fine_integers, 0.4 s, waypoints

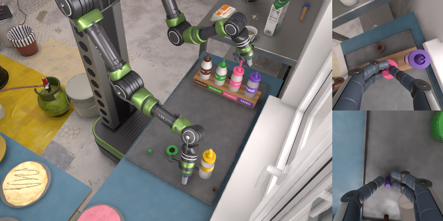R 657 -332 27, 0 1 -100, -35 94 1, 13, tips 0 -15 145, 12 15 147, -12 14 147. L 595 224 231, -5 36 -93, 93 -31 -18, 3, tips 0 10 145, 12 -6 145, -12 -13 146. Base. Camera 885 -777 1137, -36 49 -79, 81 59 -1
65700,-33196,2724,5525,-30904,-104,1297,0,-1538,14524,1152,1501,14674,-1152,1437,14686,59459,22381,23051,-22938,-15974,-2397,281,0,1032,14475,1151,-620,14503,-1152,-1297,14641,0,0,0

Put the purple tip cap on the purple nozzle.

65750,-33150,2619,5391,-30949,7,315,0,-1430,14506,1151,1200,14657,-1152,1157,14669,59433,22370,21980,-22941,-15963,-2382,319,0,1145,14489,1152,-641,14486,-1151,-1412,14656,2,1,4
